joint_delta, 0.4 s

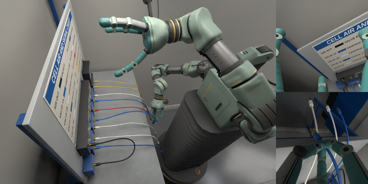R joints 49 43 -58 134 94 -95 28, 386 -77 893, 16 50 -85, 15 84 52, 0, tips 0 -2 147, 6 5 148, -7 4 148. L joints 139 11 -95 67 -139 82 -51, 655 40 1535, 98 0 -17, 0 -100 0, 142, tips 0 82 147, 71 -41 147, -71 -41 147. Torso joints 360. Base. Camera 675 392 1732, -20 -64 -74, -97 21 8

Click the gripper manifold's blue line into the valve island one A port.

R657448451450647409408564t500537466i457473448m544475448 L500500500501500500500500
